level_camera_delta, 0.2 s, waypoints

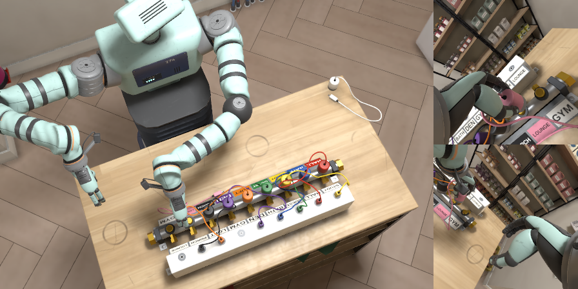R -403 1297 413, 0 100 0, 37 0 -93, 53, tips 13 6 104, 20 72 105, 6 72 105. L -172 1428 365, 0 100 0, -36 0 93, 28, tips 13 -17 104, 20 -57 105, 5 -57 105. Base. Camera 1572, -4 92 39, 100 4 0

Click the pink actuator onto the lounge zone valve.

R501500500500500500501t500500500i500500500 L512518501499500500485t502473491i498514496m500513495 B500500500
